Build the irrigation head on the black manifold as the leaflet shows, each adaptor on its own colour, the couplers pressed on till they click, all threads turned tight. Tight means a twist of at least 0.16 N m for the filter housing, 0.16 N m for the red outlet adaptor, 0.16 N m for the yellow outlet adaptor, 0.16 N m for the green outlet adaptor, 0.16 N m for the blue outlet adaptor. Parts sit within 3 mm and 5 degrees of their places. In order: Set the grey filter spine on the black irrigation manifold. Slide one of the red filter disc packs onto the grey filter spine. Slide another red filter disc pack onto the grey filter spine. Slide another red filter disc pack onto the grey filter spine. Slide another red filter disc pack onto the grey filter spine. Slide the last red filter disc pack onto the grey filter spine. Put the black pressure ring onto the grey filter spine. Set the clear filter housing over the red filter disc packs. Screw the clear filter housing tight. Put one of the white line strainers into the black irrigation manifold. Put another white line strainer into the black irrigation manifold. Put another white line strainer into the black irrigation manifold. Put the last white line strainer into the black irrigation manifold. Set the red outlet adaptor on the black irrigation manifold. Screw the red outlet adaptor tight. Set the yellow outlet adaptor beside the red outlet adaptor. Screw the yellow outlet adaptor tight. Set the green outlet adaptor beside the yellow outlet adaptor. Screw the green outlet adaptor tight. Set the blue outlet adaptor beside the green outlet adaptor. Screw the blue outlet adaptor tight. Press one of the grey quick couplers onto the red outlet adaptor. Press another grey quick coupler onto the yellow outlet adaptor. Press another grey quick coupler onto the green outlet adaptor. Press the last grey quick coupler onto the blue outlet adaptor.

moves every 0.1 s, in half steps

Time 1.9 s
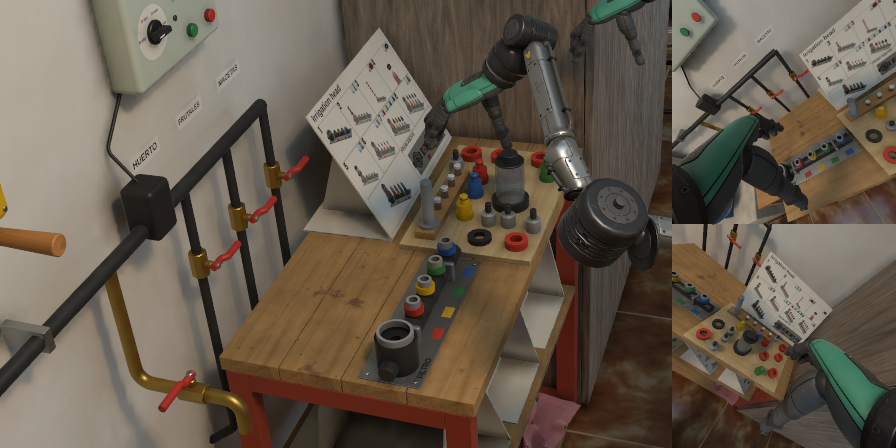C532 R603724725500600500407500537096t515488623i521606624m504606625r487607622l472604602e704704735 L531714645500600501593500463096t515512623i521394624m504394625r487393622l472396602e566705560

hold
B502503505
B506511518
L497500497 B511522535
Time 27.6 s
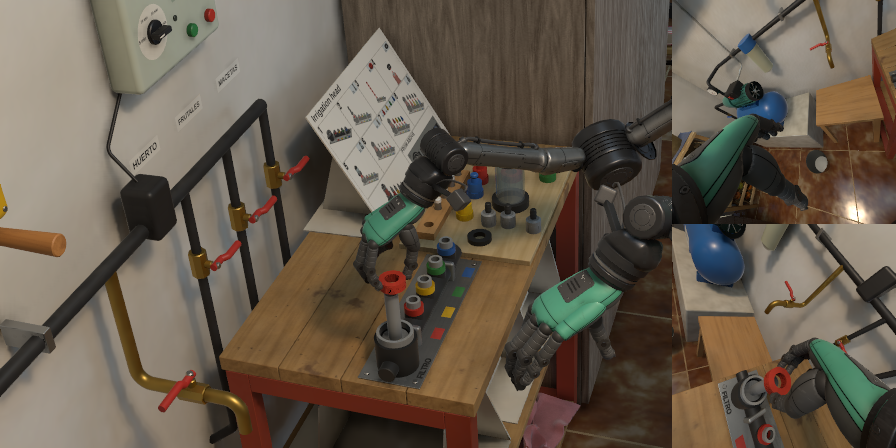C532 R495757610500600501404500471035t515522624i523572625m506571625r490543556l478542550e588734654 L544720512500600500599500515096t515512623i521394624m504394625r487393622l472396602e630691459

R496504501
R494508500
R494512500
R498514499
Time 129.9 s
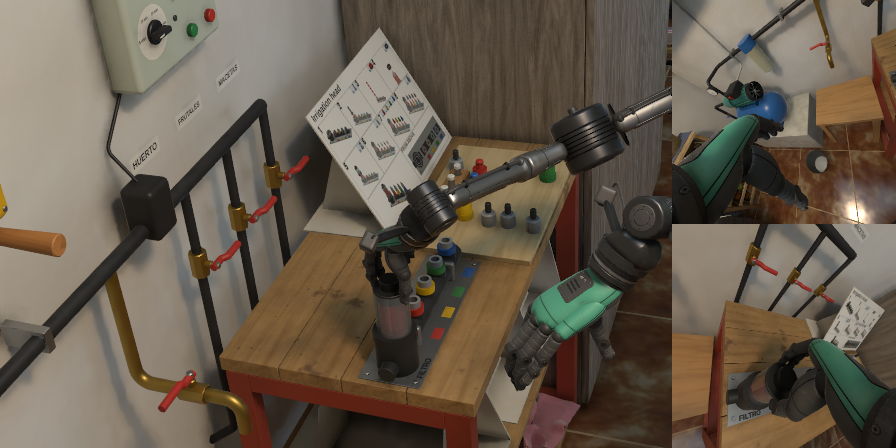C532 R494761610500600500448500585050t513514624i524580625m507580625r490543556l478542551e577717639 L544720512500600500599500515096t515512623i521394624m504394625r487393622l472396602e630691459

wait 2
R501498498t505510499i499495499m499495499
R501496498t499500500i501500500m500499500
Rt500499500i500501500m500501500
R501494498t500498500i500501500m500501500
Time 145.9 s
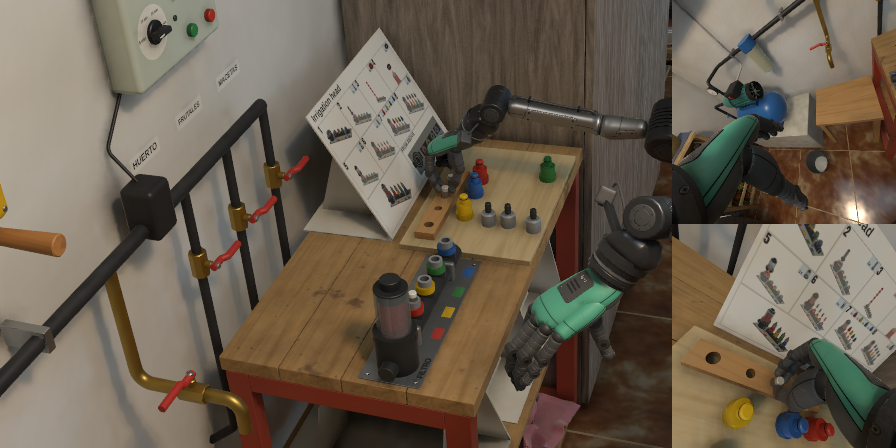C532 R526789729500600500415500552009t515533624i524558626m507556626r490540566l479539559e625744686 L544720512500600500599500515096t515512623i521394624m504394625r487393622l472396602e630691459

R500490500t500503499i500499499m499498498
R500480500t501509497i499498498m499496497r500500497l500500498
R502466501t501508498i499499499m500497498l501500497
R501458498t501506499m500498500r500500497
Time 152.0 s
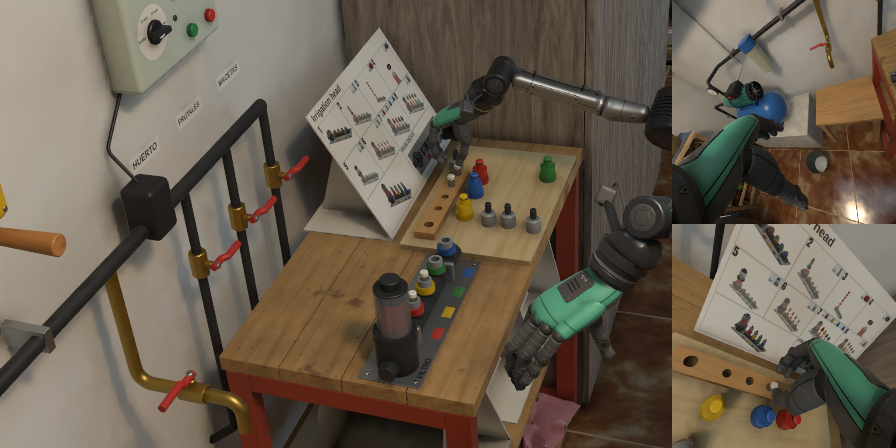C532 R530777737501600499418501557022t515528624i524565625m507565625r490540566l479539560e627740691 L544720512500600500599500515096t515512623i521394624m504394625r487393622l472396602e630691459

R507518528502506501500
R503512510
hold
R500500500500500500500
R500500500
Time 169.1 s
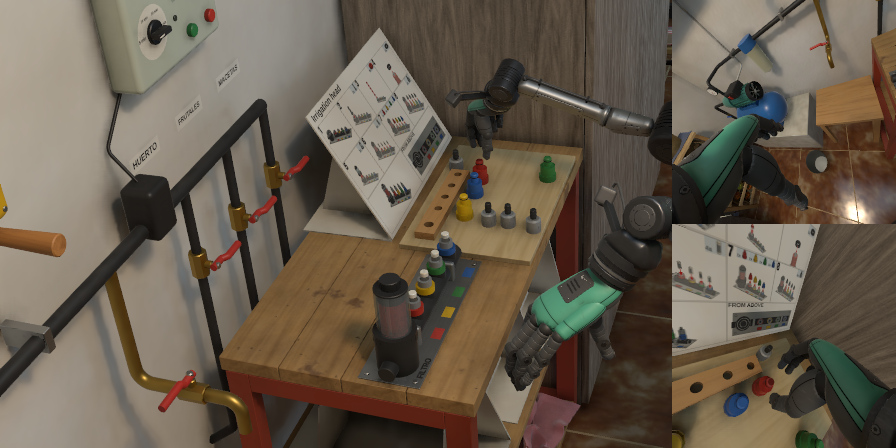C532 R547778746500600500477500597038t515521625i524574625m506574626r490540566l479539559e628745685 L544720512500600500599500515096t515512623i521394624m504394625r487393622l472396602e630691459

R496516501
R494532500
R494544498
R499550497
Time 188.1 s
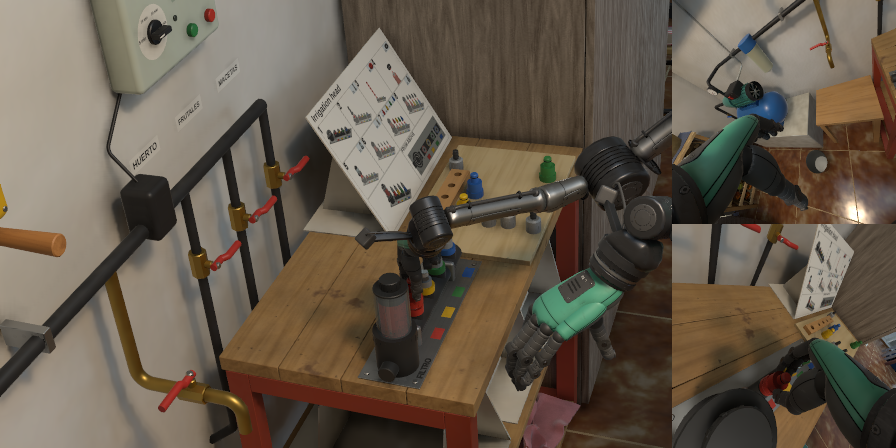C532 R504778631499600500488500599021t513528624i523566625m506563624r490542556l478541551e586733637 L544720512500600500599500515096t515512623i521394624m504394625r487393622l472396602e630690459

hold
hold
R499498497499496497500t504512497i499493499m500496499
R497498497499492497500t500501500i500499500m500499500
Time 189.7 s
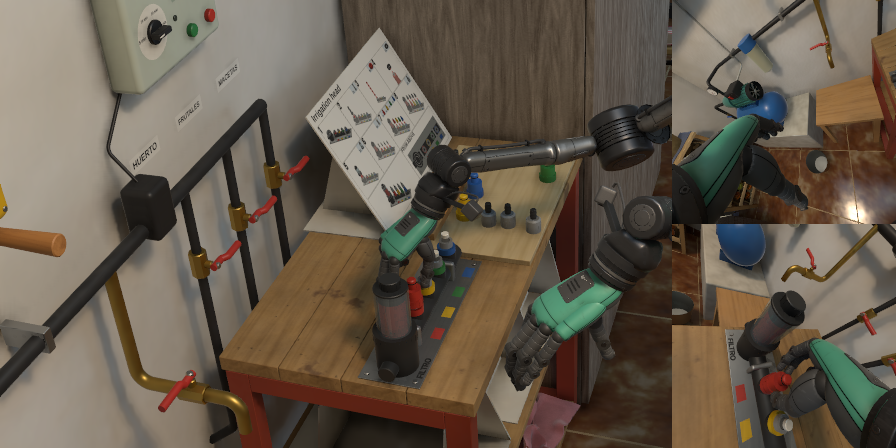C532 R503778631506600505414508449032t514523625i523570626m507570625r490541562l478539556e598737672 L544720512500600500599500515096t515512623i521394624m504394625r487393622l472396602e630690459

R499498502496382505500r500500502
R497498501494384504500r500500502
R498498499492396504500r500500502l500500502
R499498497493410502500
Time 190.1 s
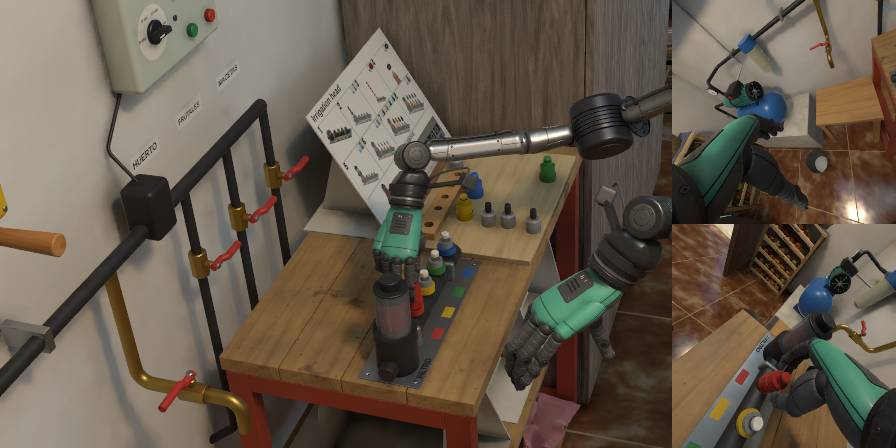C532 R503778632501600503474503403033t514523625i523571626m507570625r490541565l479539558e588728668 L544720512500600500599500515096t515512623i521394624m504394625r487393622l472396602e630690459

R500498500496424501500r500499501
R500498500497454501500l500500501
R503498499
R502500501500498500500
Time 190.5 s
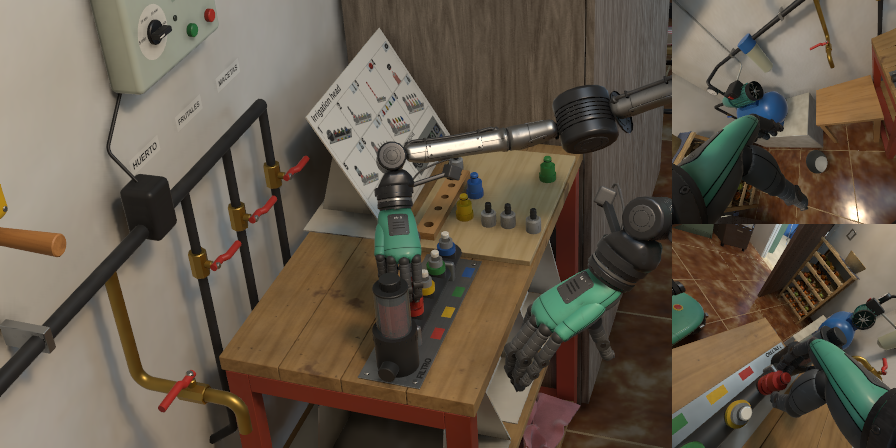C532 R503778631500600500502500400032t514523625i523571626m507570625r490540566l479539559e580719659 L544721512500600500599500515096t515512623i521394624m504394625r487393622l472396602e630690459

hold
hold
R500500500500502500500t501504500i500496500m500497500
R502498501500506500500t501506500i500494500m500492500
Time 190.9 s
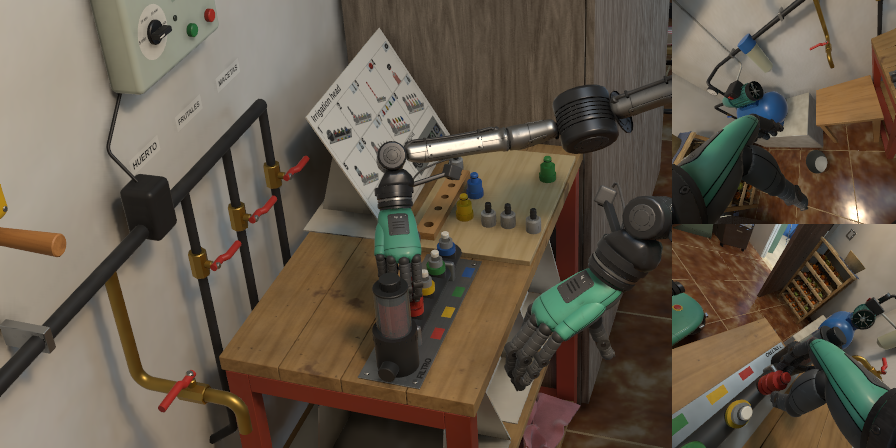C532 R503778631500600500502500400031t515523625i523570626m507570625r490540566l479539559e580719659 L544720512500600500599500515096t515512623i521394624m504394625r487393622l472396602e630690459

R501498503500514500500i500494500m500496500
R501500503500524500500t500505500i500499500m500495500
R501500503498550499500t500507498i499495498m499497498
R501500503498578499500t502515495i499491497m499494497r500500497l501501498
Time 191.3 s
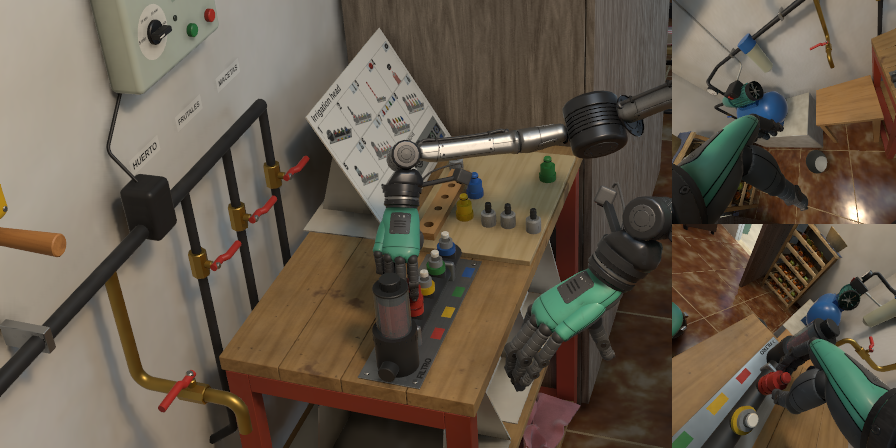C532 R503778632500600501475501403023t514528624i524567626m506565625r490540566l479539559e585725665 L544721512500600500599500515096t515512623i521394624m504394625r487393622l472396602e630690459

R501500503498598499500t503521493i498488496m499491496
R502496501496606501500r500500497l501500497
R503496499496610501500i498487497m500491497r500500497l500500498
R501496496496612501500l500500498
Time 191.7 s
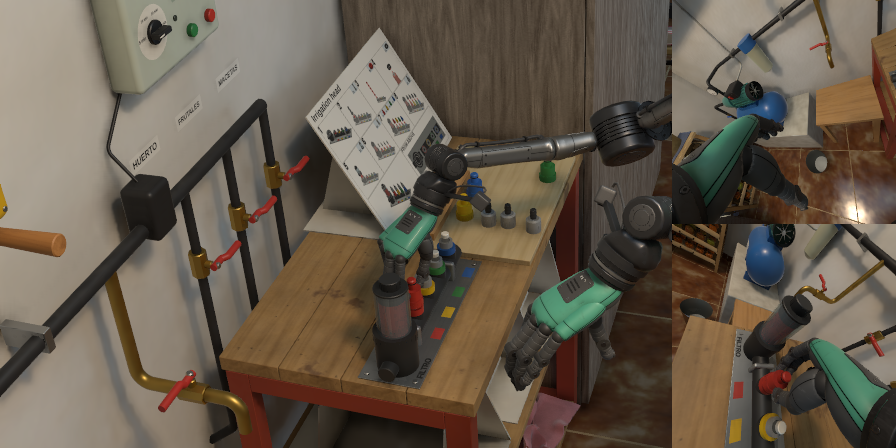C532 R503778632501600500415501447021t514529624i524566626m506564625r491540562l479539556e599736674 L544720512500600500599500515096t515512623i521394624m504394625r487393622l472396602e630690459

R501496496498612499500r500500497l500500498
R501498496498614499500
R501498496498616499500t504519494r500500497l500501498
R499498496498618499500
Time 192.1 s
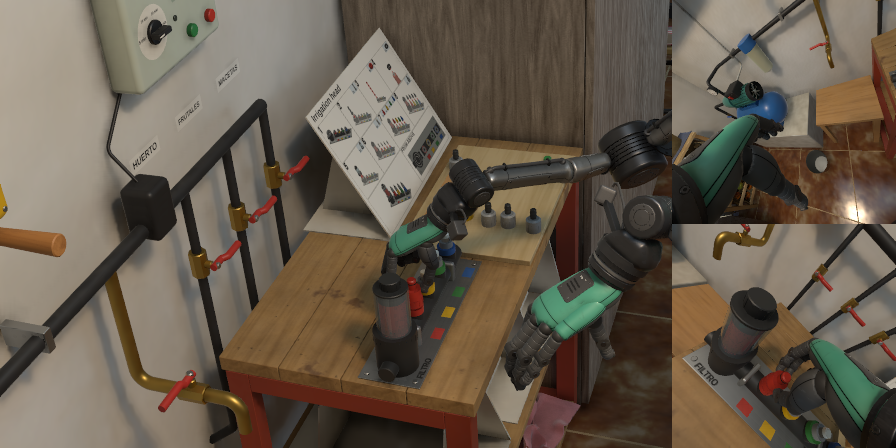C532 R504778632500600499403500526021t513529624i524566626m506564625r491540559l479540554e602743667 L544720512500600500599500515096t515512623i521394624m504394625r487393622l472396602e630690459

R499498496499620497500t505520494r499501498l500501498e460502408
R499498496501620498500
R499500496501618498500
R498500495499618497500i498490496m500493497r500501499l500501498
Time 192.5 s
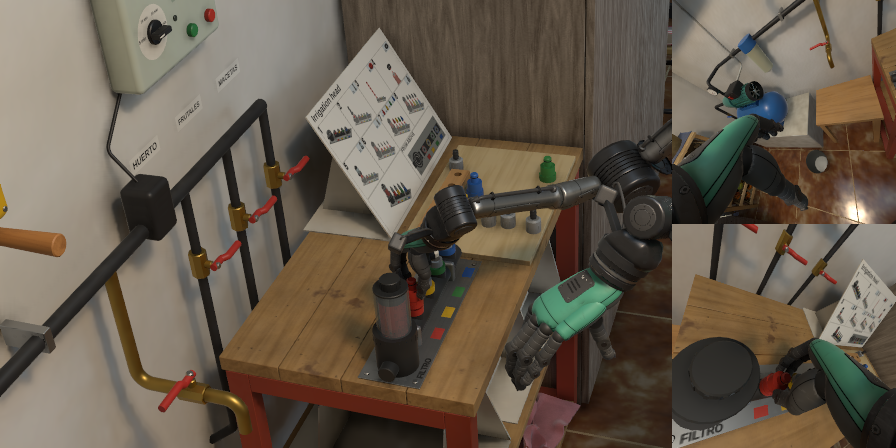C532 R504778632499600499455500589021t513528624i524564626m506563624r490540557l478541552e594741648 L544720512500600500599500515096t515512623i521394624m504394625r487393622l472396602e630691459

R499500496499598497500e441434420
R499498496501554496500
Rt507521493r500502499
R499498497501502498500
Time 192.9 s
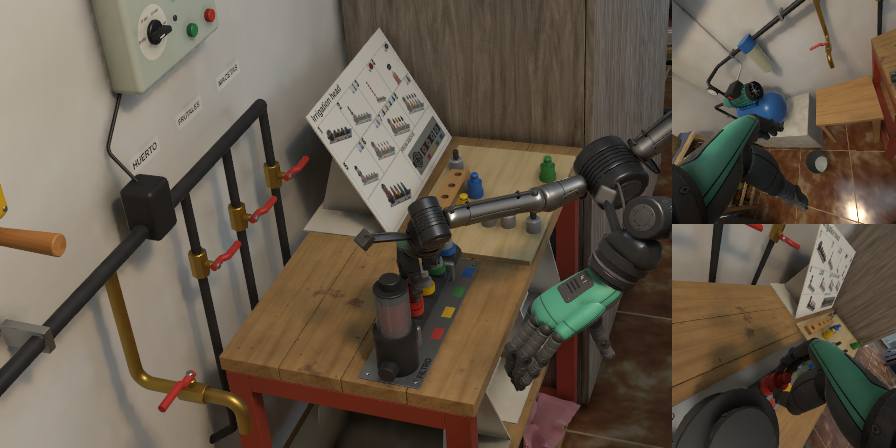C532 R504778631500600500488500599021t513529624i523565625m506564624r490542556l478542551e586733637 L544720512500600500599500515096t515512623i521394624m504394625r487393622l472396602e630690459

hold
hold
R500500500500500500500
hold
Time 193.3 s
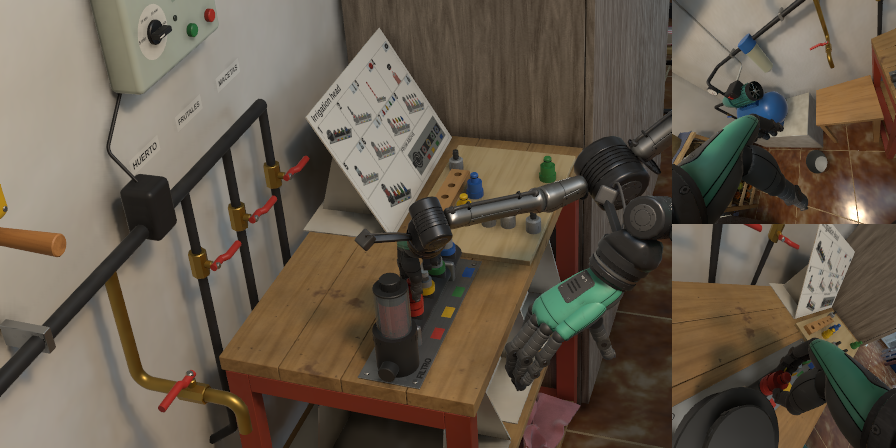C532 R504778631499600500488500599021t514529624i523565625m506564624r490543556l478542551e586733637 L544720512500600500599500515096t515512623i521394624m504394625r487393622l472396602e630690459

hold
hold
R498498499499496497500t504514496i499492498m500495498
R497498497499492497500t501503500i500498500m500499500
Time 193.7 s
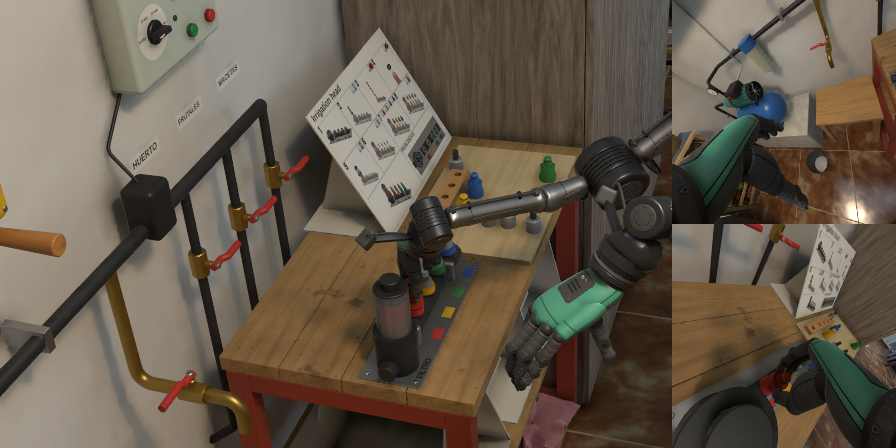C532 R504778631499600500487500599021t514529624i523566625m506564624r490543556l478542551e587733638 L544720512500600500599500515096t515512623i521394624m504394625r487393622l472396602e630690459

R499498497499486497500t500499500i500501500m500501500
R498498499499476497500t500499500i500501500m500501500
R498498499497442497500t500499500i500502500m500502500
R497500501495406496500t500498500i500502500m500502500
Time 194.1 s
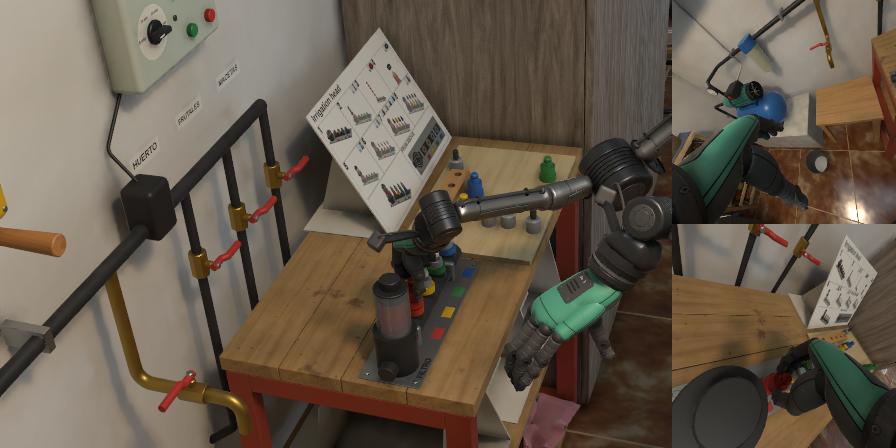C532 R503778631501600498459503591026t514526625i523568625m506567625r490543556l478542551e589737642 L543721512500600500599500515096t515512623i521394624m504394625r487393622l472396602e630690459

R499500502495386496500t500498500i500503500m500502500
R499498502497382497500t500498499i500501499m500502499e541518595
R500498500499380496500
R500498500499380496500t500499500m500501500r500499502l500499501
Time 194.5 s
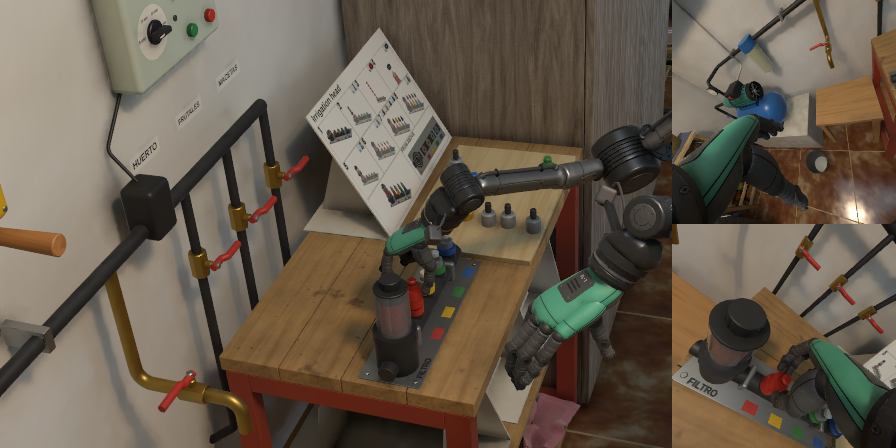C532 R503778631507600499405507530030t514524624i523569625m506569624r490543556l478542551e598741660 L544720512500600500599500515096t515512623i521394624m504394625r487393622l472396602e630690459

R500500500501382498500i500501501m500501501r500498506l501498505
R497498501499384502500t501500501m500501501r500499505l500498504
R499500502499384502500r500499503l501499506
R499500502499384504500t501500500r500498503
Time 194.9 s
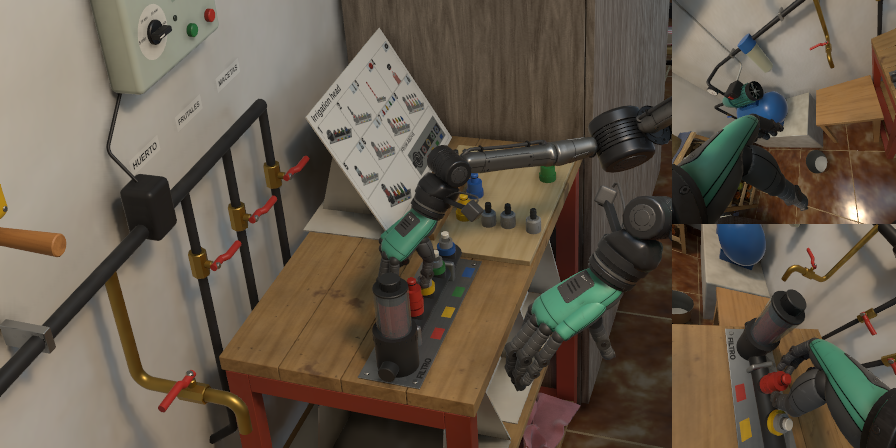C532 R503778631506600505414508449032t515523625i523570626m506570625r490541561l479539556e598737671 L544720512500600500599500515096t515512623i521394624m504394625r487393622l472396602e630690459

R499498502496382505500r500498504l501500504
R499498502494384504500r500499503l500500502
R498498499492396504500r500500502
R500498500493410502500r500501501
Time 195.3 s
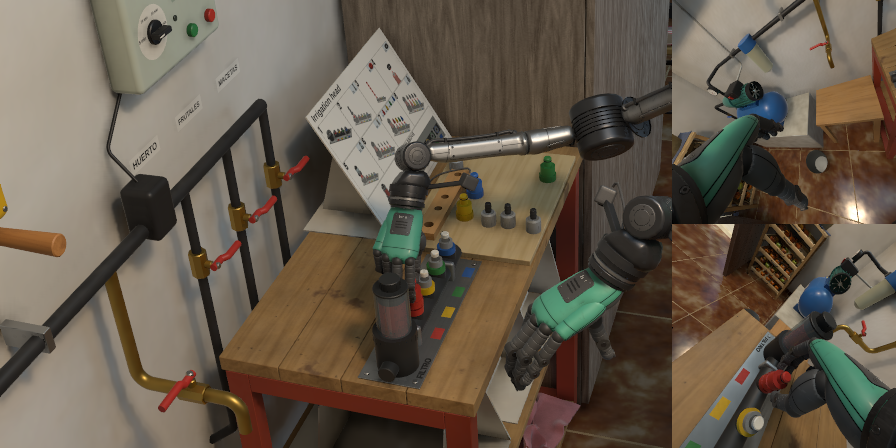C532 R503778632500600503475503403032t515523624i523570626m506570625r490539565l479539559e589728668 L544720512500600500599500515096t515512623i521394624m504394625r487393622l472396602e630690459

R500498500494424500500m500501500r500501501
R500498500498454499500
hold
R502500501500498500500
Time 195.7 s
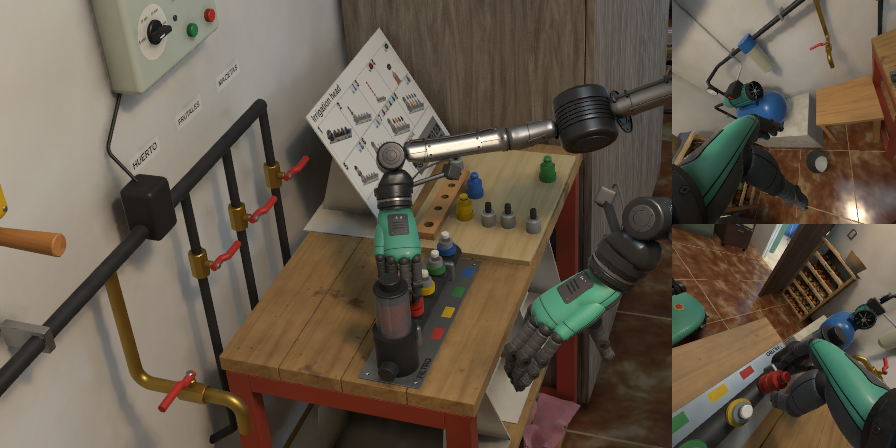C532 R503778632500600500502500400032t515523624i523571626m506571625r490540566l479539559e580719659 L544721512500600500599500515096t515512623i521394624m504394625r487393622l472396602e630690459

hold
R502500501
hold
hold
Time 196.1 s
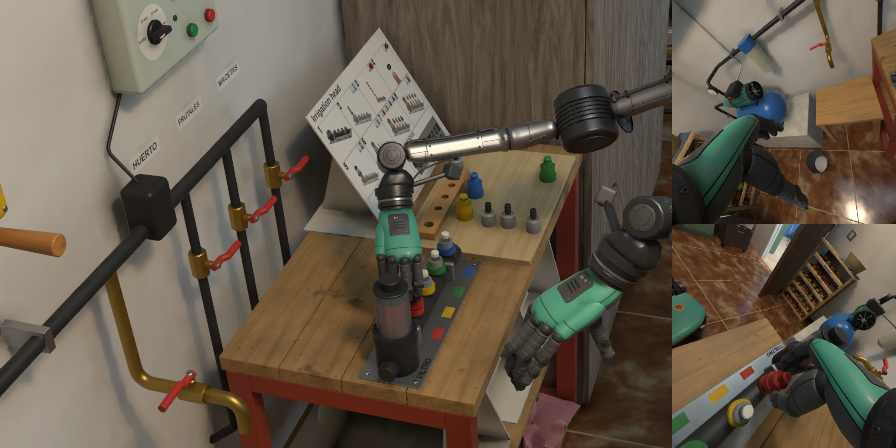C532 R503778632500600500502500400032t515523624i523571626m506571625r490540566l479539559e580719659 L544720512500600500599500515096t515512623i521394624m504394625r487393622l472396602e630690459

R500498500500504500500t500503500i501496500m500497500
R500498500500508500500t500509500i501494500m500492500
R500500500500512500500t500505500i500494500m500490500
R500500500500522500500t500504500i500499499m500496500
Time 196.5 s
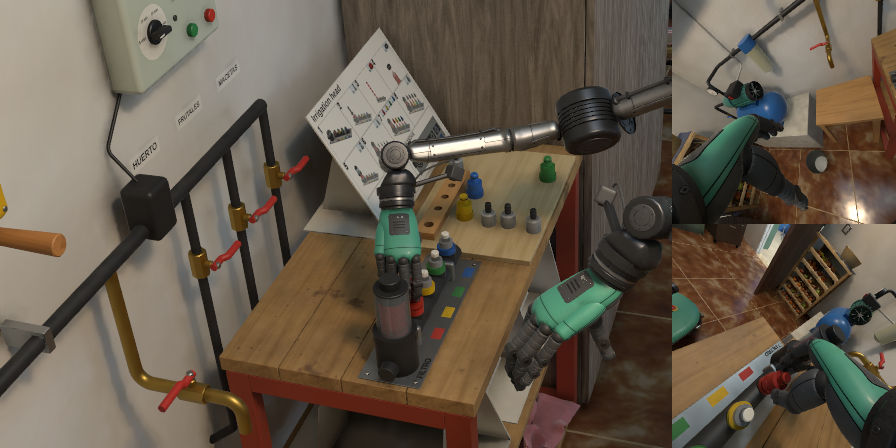C532 R503778631500600500496500400024t515527625i524567626m506565626r490540566l479539559e581721661 L544720512500600500599500515096t515512623i521394624m504394625r487393622l472396602e630690459

R500500500500550500500t500505499i499496499m500499499
R501500503498580499500t501514496i499493498m500496497r500500498l500500498
R501500503496598501500t503521493i498488497m499492496r500500497
R502500501496606501500t503521493l501500497
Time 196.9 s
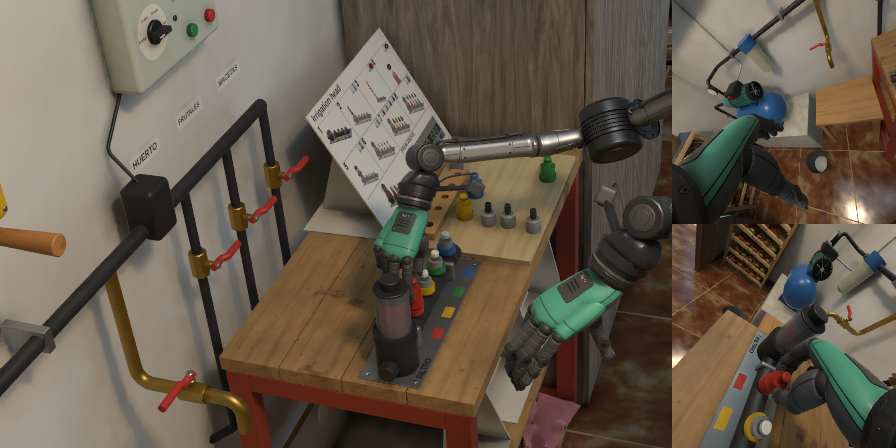C532 R503778632501600501450501413022t514529624i524567626m506565625r490540564l478539558e593732671 L544720512500600500599500515096t515512623i521394624m504394625r487393622l472396602e630690459

R503498499496610499500t503521493i498486496m500490496r500500497
R501498496496610499500m500491497r500500497l501501498
R501498496498612499500t504520494l501501498
R501498496498614499500r500500497l500500498
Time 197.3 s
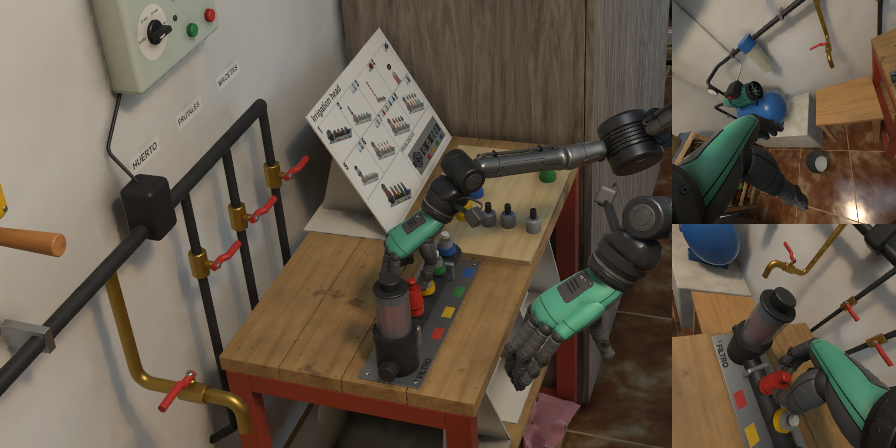C532 R503779632501600500403501474021t513529624i525566626m506564625r491540561l479540555e602740672 L544720512500600500599500515096t515512623i521394624m504394625r487393622l472396602e630690459

R499500496498618499500t505521493l500500498
R499500496498618499500r500501497l500500498
R499500496499618497500e461502410
R499500496499620497500t506521493l500501498e443476414
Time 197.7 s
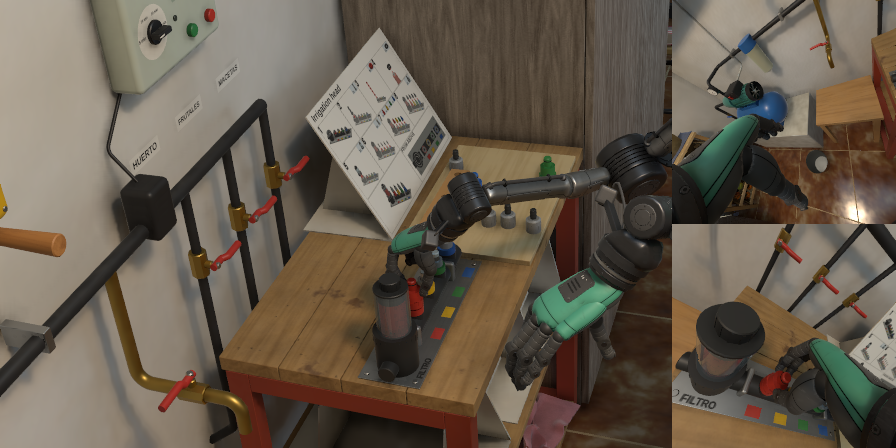C532 R504778632500600499422501563021t513529624i525565625m506564625r491541557l479540552e599744657 L544720512500600500599500515096t515512623i521394624m504394625r487393622l472396602e630690459

R499500497501620496500r499501499
R499500497499618496500
R499500496499598497500
R499500496501554498500i497490497m500494498r500501499l500501500
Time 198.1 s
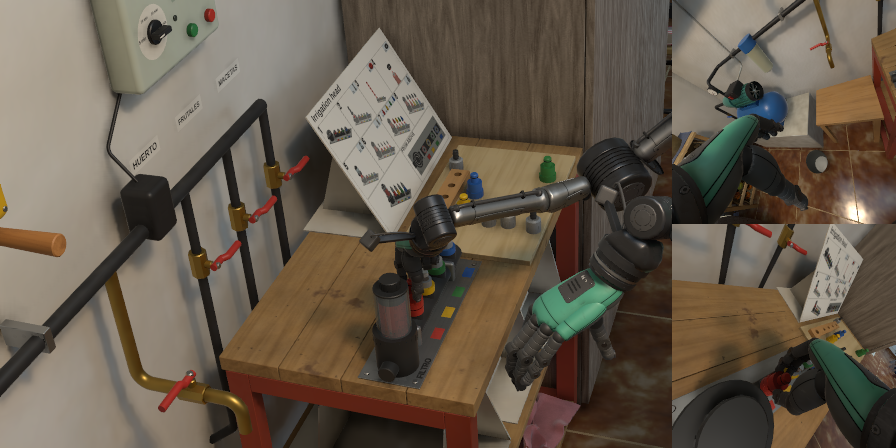C532 R504778631499600499480500598021t513528624i525564625m506563624r490542557l478541551e588735639 L544720512500600500599500515096t515512623i521394624m504394625r487393622l472396602e630690459

Rt507523493
hold
hold
R500500500500500500500
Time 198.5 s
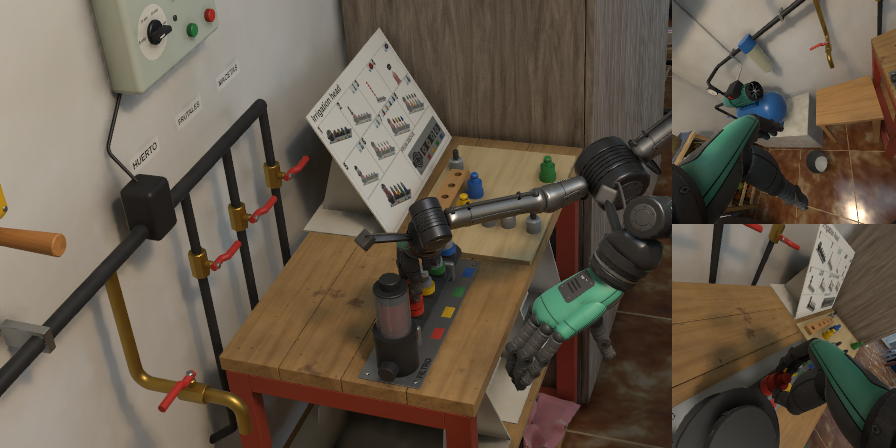C532 R504778631499600500488500599021t514528624i524565625m505564625r490542556l478542551e586733637 L544720512500600500599500515096t515512623i521394624m504394625r487393622l472396602e630690459

hold
hold
hold
R498500499499496497500t504515496i499492498m500495498
R499500497499492496500t501504500i500498500m500499500
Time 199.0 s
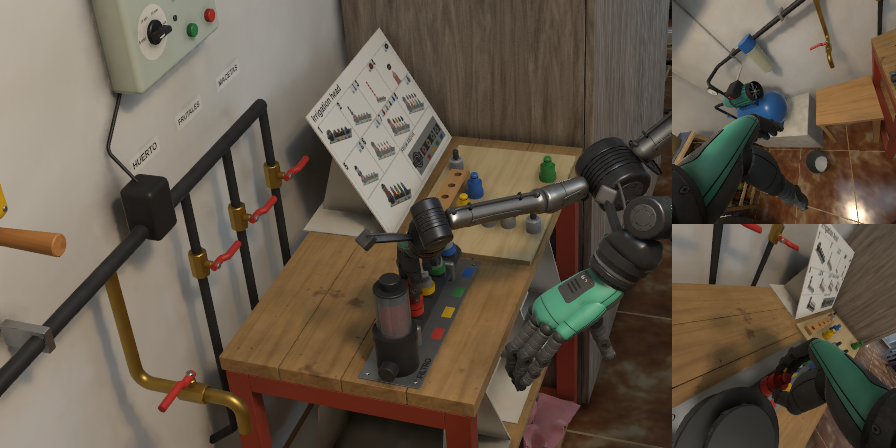C532 R504778631498600500487499599021t514528624i524565626m505564624r490542556l478542551e587734637 L544720512500600500599500515096t515512623i521394624m504394625r487393622l472396602e630690459

R499500497499488496500t500499500i500501500m500501500
R498500499497476497500t500499500i500502500m500502500
R497500501495440496500t500499500i500502500m500502500
R499500502495404496500t500498500i500503500m500503500
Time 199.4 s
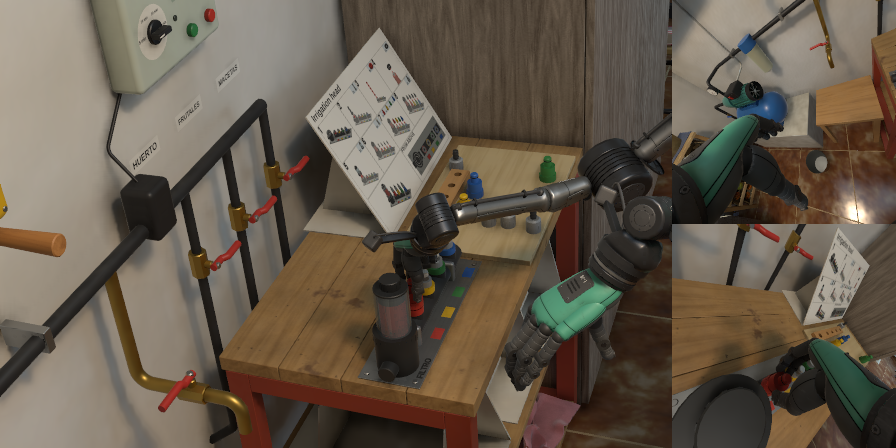C532 R503778631500600498467502594026t514525625i524567626m505566625r490542556l478542551e590737642 L544721512500600500599500515096t515512623i521394624m504394625r487393622l472396602e630690459

R501500503496386494500t500497500i500504500m500504500e545532602
R502500501498382495500t500497499m500503500
R500500500498380495500t500498499m500501500r500500501l500500501
R501500498499380496500t501500500r500499502l500499502
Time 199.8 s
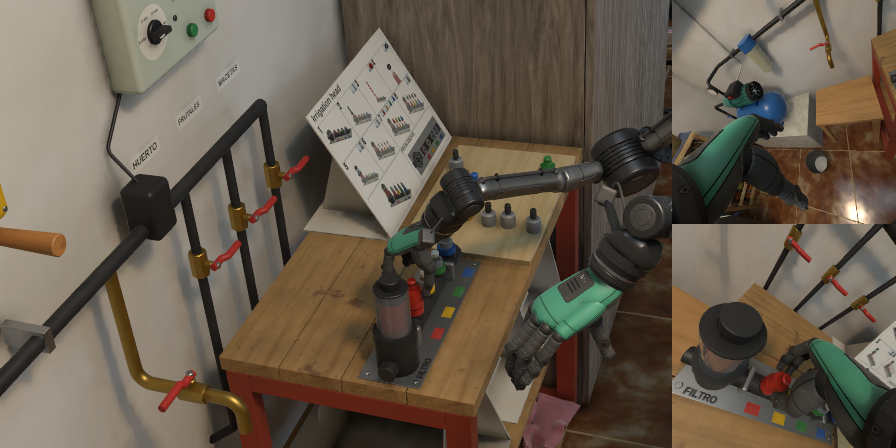C532 R503779631506600498409507540033t514522624i524571626m505569625r490542556l478542551e598742661 L544720512500600500599500515096t515512623i521394624m504394625r487393622l472396602e630690459

R500498500501382498500m501500500r500499504l500499503
R498498499500382500500m501501500r500497504l501498505
R499498502499382502500i500499500r500499506l500499503
R500498500499382504500l500500503
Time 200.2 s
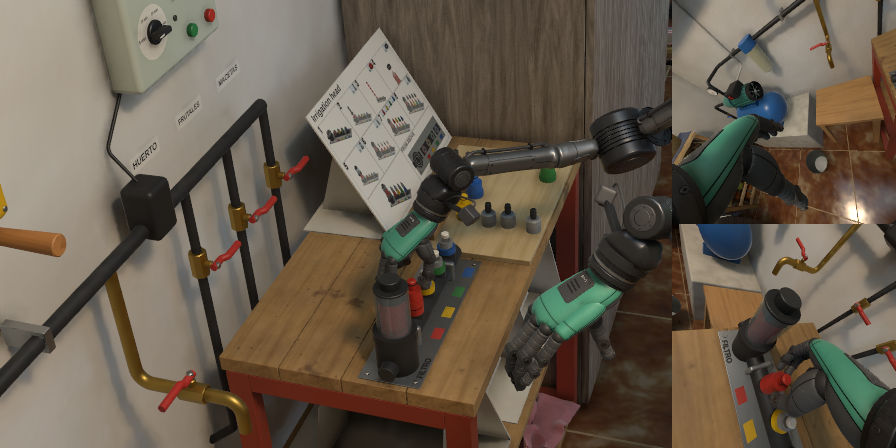C532 R503779631507600504409508459033t515523625i524571626m506570625r490540561l478540556e598737671 L544720512500600500599500515096t515512623i521394624m504394625r487393622l472396602e630690459

R499498502496382505500r500501503l500500502
R498498499494384504500r500500502
R500498500492396504500r500500502
R501498498493410502500l501500501
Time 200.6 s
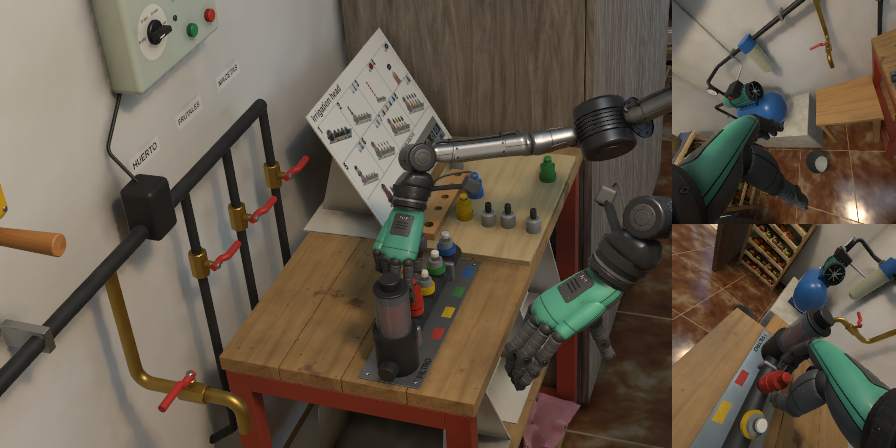C532 R503779632501600504466504406032t515523625i524570626m506570625r490540565l478540558e589728668 L544720512500600500599500515096t515512623i521394624m504394625r487393622l472396602e630690459

R500498500496424501500
R501498498497452501500l500499501
Rl500499501
hold
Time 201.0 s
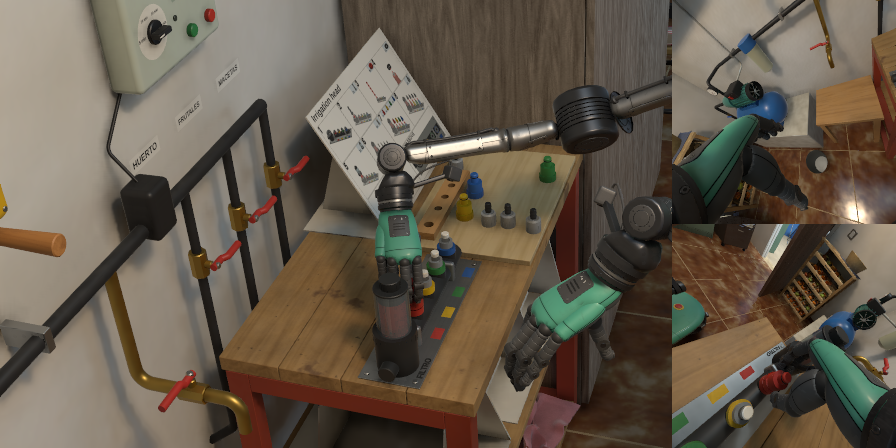C532 R503779631500600500502500400032t515523625i524570626m506570625r490540566l478539559e580719659 L543721512500600500599500515096t515512623i521394624m504394625r487393622l472396602e630690459

hold
R500498500500504500500t500504500i500496500m500498501
R500498500498508499500t500506500i500494500m500493501
R500498500498512499500i500493500m500490500
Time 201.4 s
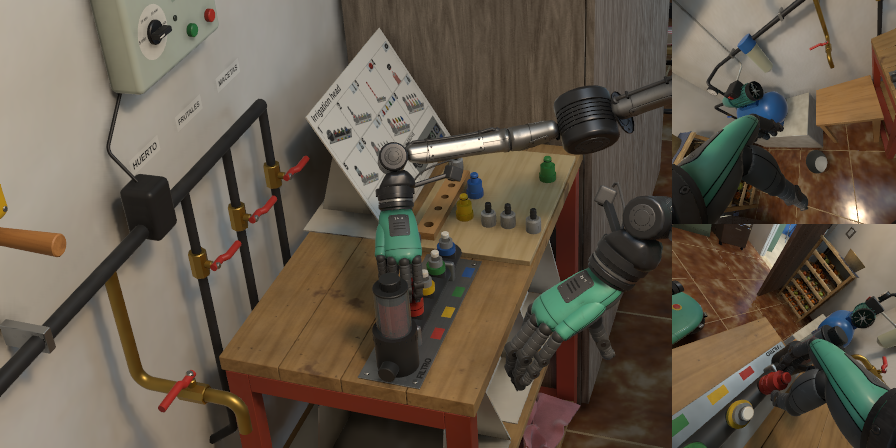C532 R503778631500600500500500400027t515526625i524567626m506568626r490540566l479539559e581720660 L544720512500600500599500515096t515512623i521394624m504394625r487393622l472396602e630690459

R499498502500522500500t500502500i499498500m500494500
R501500503500550500500t501505499i499495499m500498499
R501500503498580499500t502514496i498492497m500496497r500500498l500500498
R503500503496598499500t502521493i498488496m500492495r500500497l501500497
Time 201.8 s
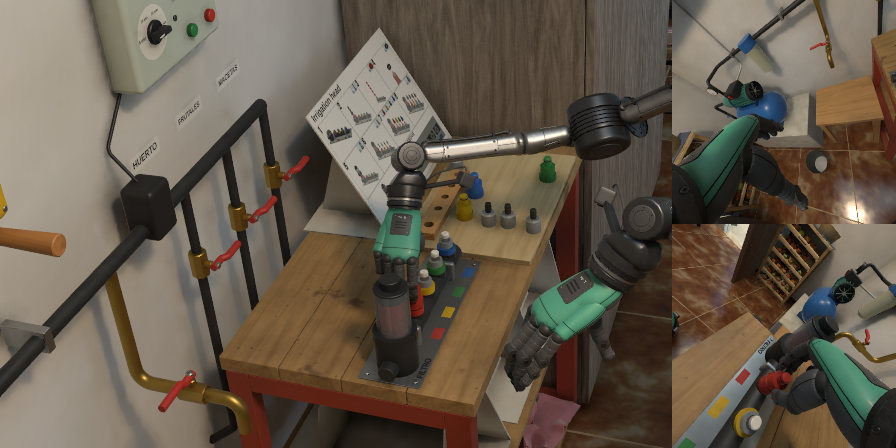C532 R503779631500600501467501406022t514528624i524566626m506565626r490540566l478539559e589729668 L544721512500600500599500515096t515512623i521394624m504394625r487393622l472396602e630690459

R502498501496606501500t503522493i498487496m500490496
R503496499497610501500r500500497l501501497
R503496497497612501500t504520494r500500497
R501496496498612499500l500500498
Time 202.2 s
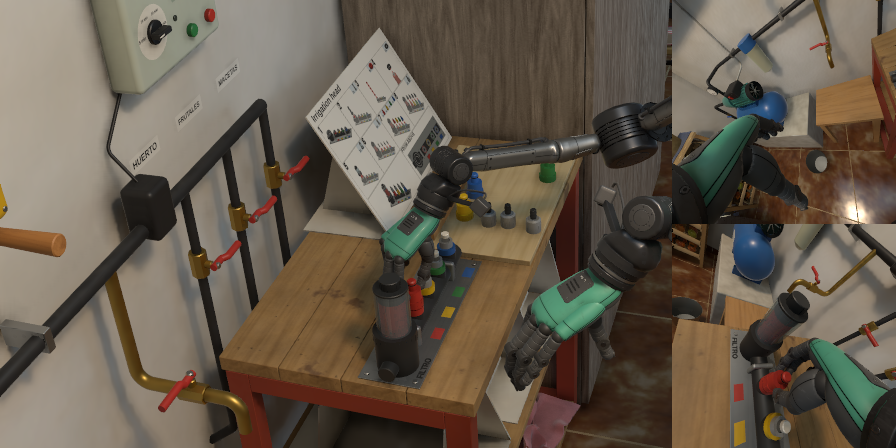C532 R503779632501600500410501456020t514529624i524565626m506564625r490540562l479540555e601738674 L544720512500600500599500515096t515512623i521394624m504394625r487393622l472396602e630690459

R501496496498614499500r500500497l500500498
R501498496498618499500
R501498496498618499500r500501497l500501498
R499498496499618497500e461500410
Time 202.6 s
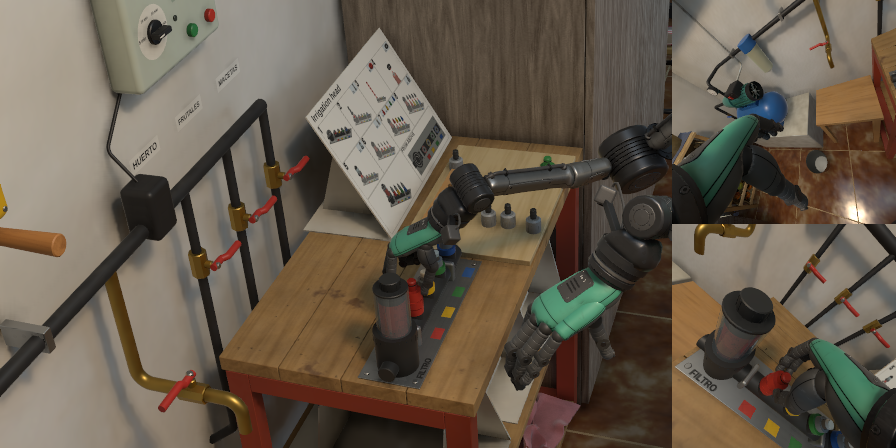C532 R504779632500600499407501536020t513529624i524565626m506563625r490540559l479540553e601744662 L544720512500600500599500515096t515512623i521394624m504394625r487393622l472396602e630690459

R499498496501618498500e444474417
R499498496501620498500t505521493r499501498l500501499
R499498497501620498500
R499498496499598497500
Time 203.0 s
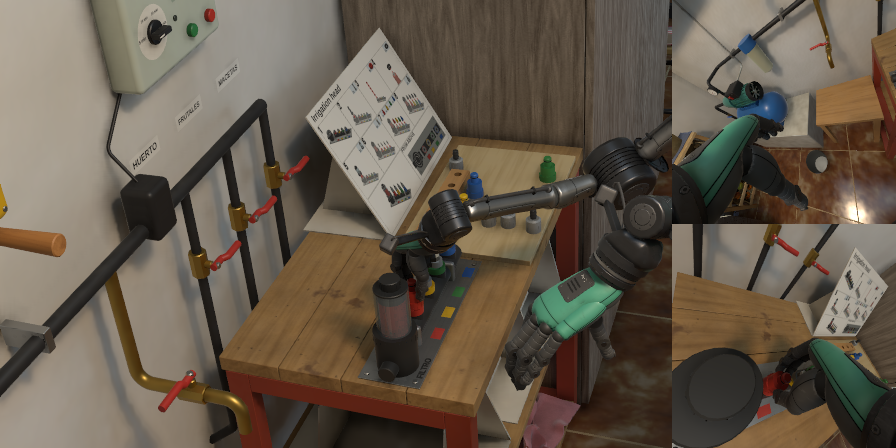C532 R504779632499600499465501594020t513528624i524564625m506563625r490542557l478541552e590738643 L544720512500600500599500515096t515512623i521394624m504394625r487393622l472396602e630690459

R499498496501552498500t507522493i498490497r500502499
R499498497501516498500
hold
hold
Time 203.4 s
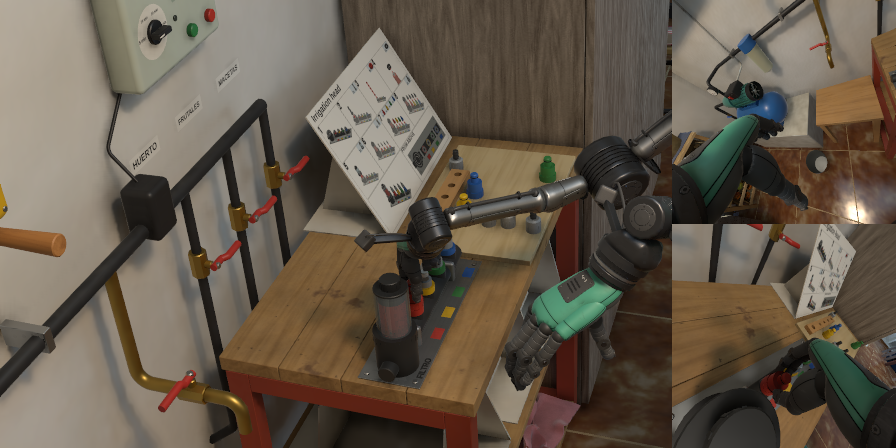C532 R504779631499600500488500599020t513528624i524564626m506563625r490543556l478542551e586733637 L544720512500600500599500515096t515512623i521394624m504394625r487393622l472396602e630690459

R500500500500500500500
hold
hold
hold
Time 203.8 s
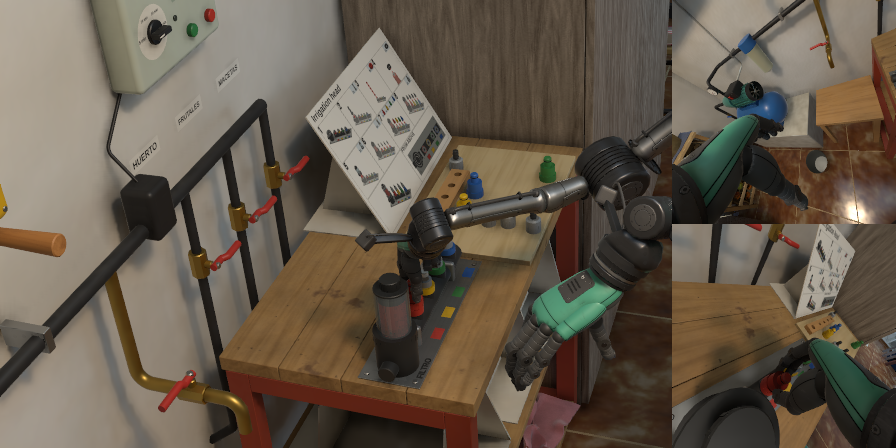C532 R504779631499600500488500599020t514528624i524564626m506563625r490543556l478542551e587733637 L544720512500600500599500515096t515512623i521394624m504394625r487393622l472396602e630690459

R499498497499496497500t504515496i499493498m499495498
R499498497499492496500t501504500i500498500m500499500
R499498497499486497500t500499500i500501500m500501500
R498498499499476497500t500499500i500501500m501501500
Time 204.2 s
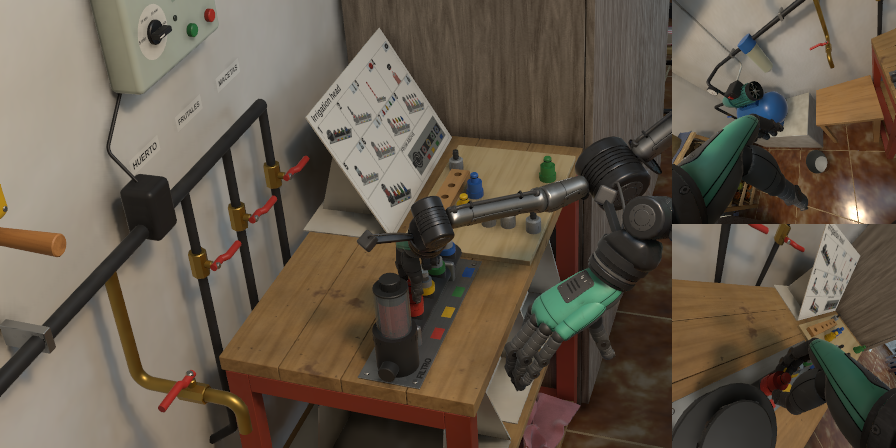C532 R504779631500600499482501598024t514526625i524566626m506564625r490543556l478542551e587734638 L544720512500600500599500515096t515512623i521394624m504394625r487393622l472396602e630690459

R498498499497442497500t500498500i500502500m500502500
R497498501495408496500t500498500i500502500m500502500
R499498502495390496500t500496499i500505499m500505499r500499502l500499502e544532600
R500498500497386497500t501497499i500503499m500505499r500496503l500499504
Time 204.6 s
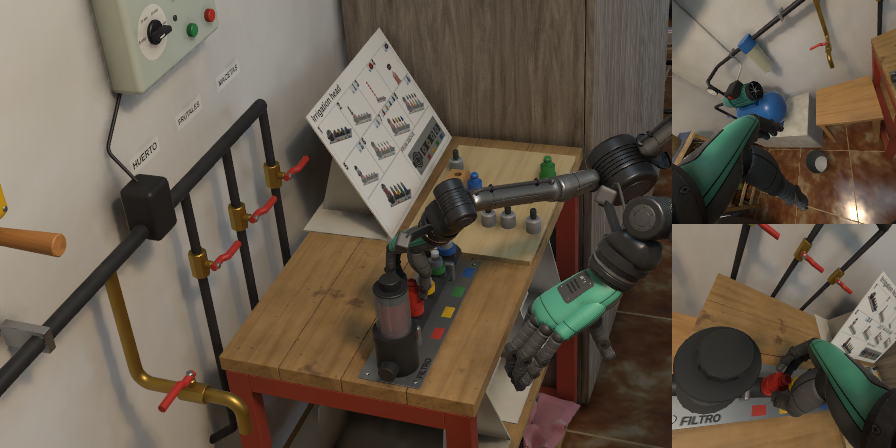C532 R503778631504600497427505568031t514523624i524570625m506568625r490542557l478541552e594741652 L544720512500600500599500515096t515512623i521394624m504394625r487393622l472396602e630690459

R500500500498386495500t501499500m500504500r500499505l500499503
R500500500499386497500m500501500r500499503l501498503
R497498501500386500500r500500502l501498503
R499500502500386500500m500499500r500501504l501499504
